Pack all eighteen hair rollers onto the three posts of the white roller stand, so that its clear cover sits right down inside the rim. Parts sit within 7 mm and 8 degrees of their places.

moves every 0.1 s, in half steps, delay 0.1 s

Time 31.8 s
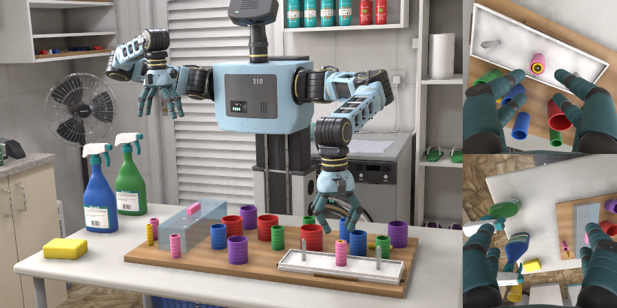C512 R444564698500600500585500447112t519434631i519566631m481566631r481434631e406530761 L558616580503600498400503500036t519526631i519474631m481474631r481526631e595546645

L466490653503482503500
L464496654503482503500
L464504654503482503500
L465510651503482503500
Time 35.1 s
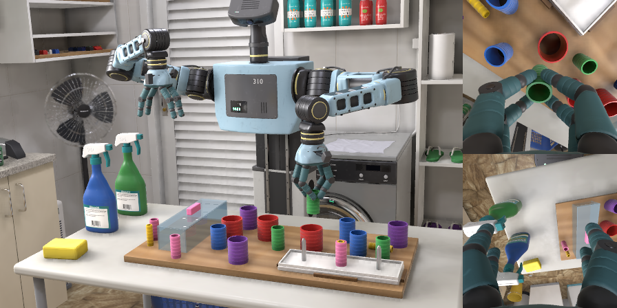C512 R444564699500600500585500447112t519434631i519566631m481566631r481434631e406530761 L551608617500600500405500469003t520508629i519489630m481486630r481512630e616546657

L536490352499484498500e438478456
L537496350497484499500
L538500352496484499500
L533508364496484499500
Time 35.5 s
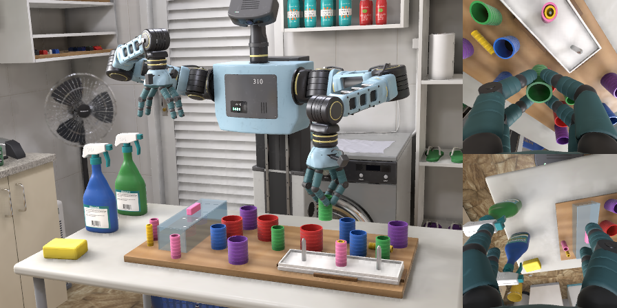C512 R444564698500600500585500447112t519434631i519566631m481566631r481434631e406530761 L555607594500600502408500462003t520508629i519489630m481486630r481513630e608543651

L530514384496486499500
L522518416496488499500
L513520447496490499500
L507514472
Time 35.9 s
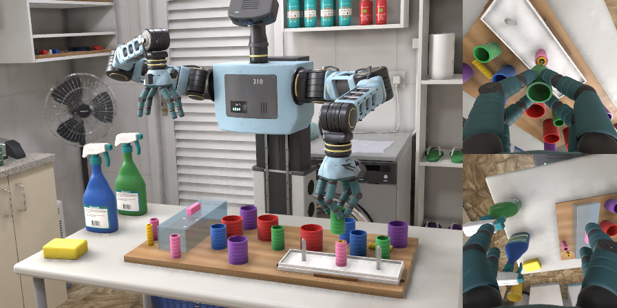C512 R444564698500600500585500447112t519434631i519566631m481566631r481434631e406530761 L559609576499600502411500455003t520508629i519489630m481486630r481513630e595544645

hold
L501502497497498499500t499495498i500510496m500511496r500488495
Lt499497499i500508497m500508497r500491496
L501500502
hold
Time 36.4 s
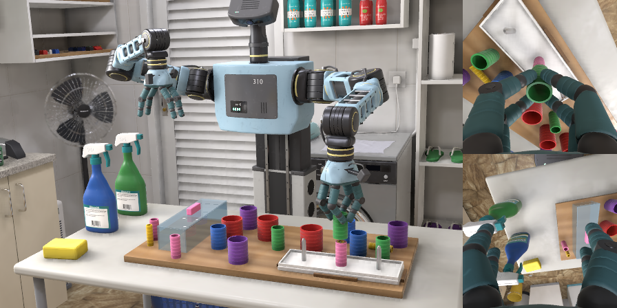C512 R444563699500600500585500447112t519434631i519566631m481566631r481434631e406530761 L560610574500600500412500453003t520508629i519489630m481486630r481513630e591545643

hold
L501504502502500499500
L503512501504500501500
L503520501506500500500
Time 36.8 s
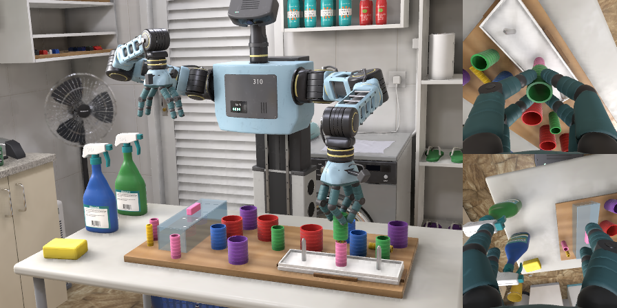C512 R444564699500600500585500447112t519434631i519566631m481566631r481434631e406530761 L560611574500600501412500453004t520509630i519489630m481486630r481513630e591545643

L500526500
L501538502
L499550503
L499562504
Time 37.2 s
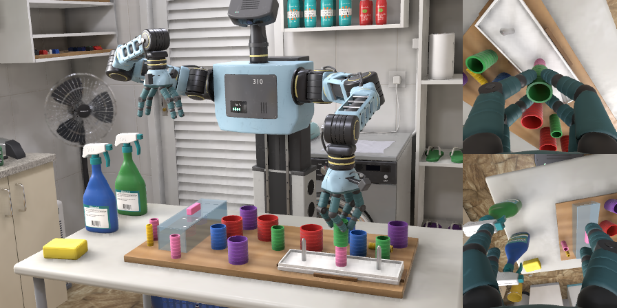C512 R444564698500600500585500447112t519434631i519566631m481566631r481434631e406530761 L560615573500600503412501453004t520509630i519489630m481486630r481513630e588547642

L499564504
L499556504
L499542503t499495498i500510496m500510496r500488495
L499524503m500511496
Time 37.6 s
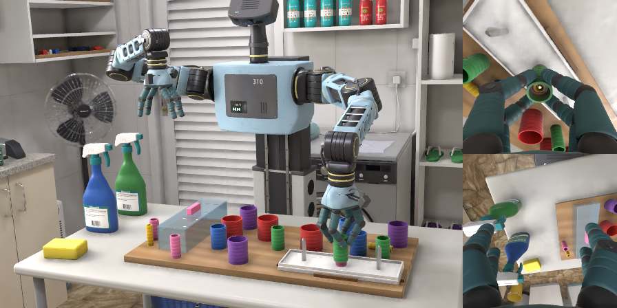C512 R444564698500600500585500447112t519434631i519566631m481566631r481434631e406530761 L560625573500600503412502453004t520509630i519489630m481486630r481513630e586551642

hold
hold
hold
hold
hold
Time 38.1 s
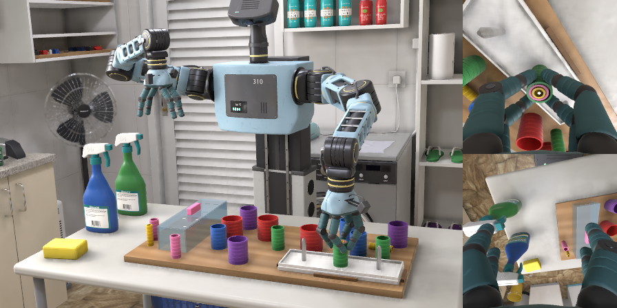C512 R444564699500600500585500447112t519434631i519566631m481566631r481434631e406530761 L560627573500600503412501453004t520508630i519489630m481486630r481513630e585553642

L499498504
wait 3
L499496504
L499494504t499502499i500503498m500504498r500495497
L499484504t499514501i500490500m500492500r500508500
L501472504t499521502i500481501m500483501r500517501
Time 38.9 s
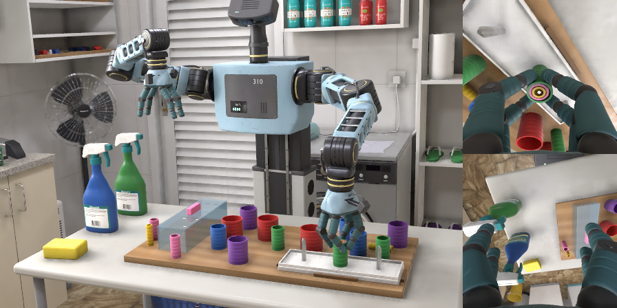C512 R444564698500600500585500447112t519434631i519566631m481566631r481434631e406530761 L560627574500600503412501453006t520510629i519488630m481486630r481514630e586553642

L501454504t499521501i500479501m500482501r500518501
L501440508i500485501
L509440537499496498500t500505500i500493500m500494500r500506500
L518448572497492499500i500498500
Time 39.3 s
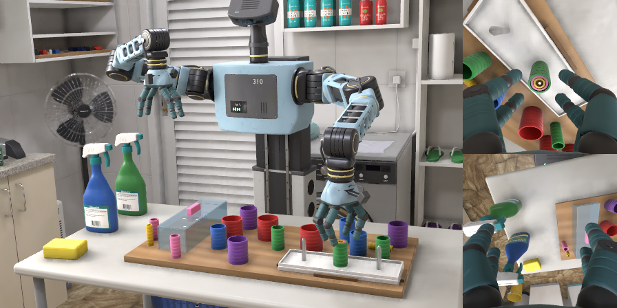C512 R444564698500600500585500447112t519434631i519566631m481566631r481434631e406530761 L560621574500600503412501453047t519532631i519469631m481469631r481531631e588550642

L526464607498490501500
L532478629498488501500
L532488637500488500500
L533496639500488500500
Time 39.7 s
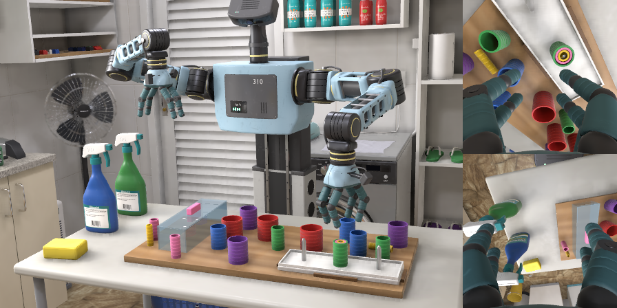C512 R444563699500600500585500447112t519434631i519566631m481566631r481434631e406530761 L564615588500600501414501448048t519532631i519468631m481468631r481532631e604546649

L531504639501488502500
L532512637501488502500
L530524625503488501500
L526536607502488499500
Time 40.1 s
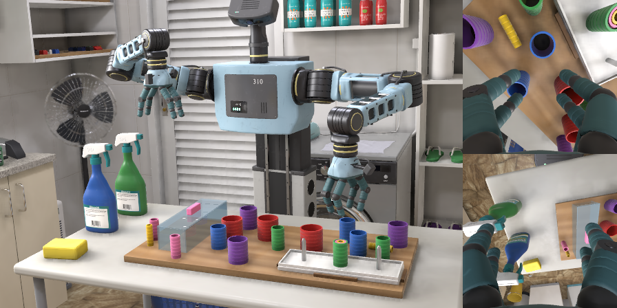C512 R444564698500600500585500447112t519434631i519566631m481566631r481434631e406530761 L570616608500600499418500443048t519532631i519468631m481468631r481532631e621549662

L518542576502490499500
L511540549502492499500
L505528526
hold
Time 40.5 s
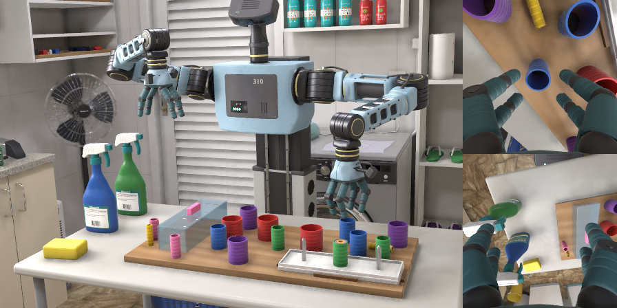C512 R444563699500600500585500447112t519434631i519566631m481566631r481434631e406530761 L573622620500600500421500439048t519532631i519468631m481468631r481532631e628552671

hold
hold
hold
hold
L498514501t500495500i500505500m500505500r500495500
